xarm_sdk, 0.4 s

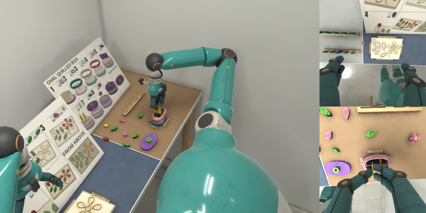R 387 -361 101, 0 -5 -100, 2 -100 5, 0, tips 0 -7 145, 12 7 146, -12 7 146. L 400 277 260, 0 0 -100, 0 -100 0, 126, tips 0 75 145, 12 -74 147, -12 -74 147. Base. Camera -52 467 915, 34 -67 -66, -89 -45 -1
right.set_servo_cartesian([386.6, -361.3, 100.6, 177.1, 0.2, 1.1])
right.set_gripper_position(0)
right.move_thumb(0.0, -7.3, 144.9)
right.move_index(11.5, 6.6, 146.1)
right.move_middle(-11.5, 7.2, 145.9)
left.set_servo_cartesian([399.6, 277.3, 260.5, -180.0, 0.0, 0.0])
left.set_gripper_position(850)
left.move_thumb(0.0, 75.1, 145.4)
left.move_index(11.5, -74.0, 146.6)
left.move_middle(-11.5, -74.0, 146.6)
base.move(0.0, 0.0, 0.0)

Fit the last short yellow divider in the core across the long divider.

right.set_servo_cartesian([386.8, -363.4, 96.1, 177.8, 0.0, 1.5])
right.move_thumb(0.0, 3.1, 139.9)
right.move_index(11.5, -2.0, 142.6)
right.move_middle(-11.5, -0.7, 142.7)
left.set_servo_cartesian([399.8, 277.3, 260.4, -180.0, 0.0, 0.0])
base.move(-0.2, -0.1, 0.0)
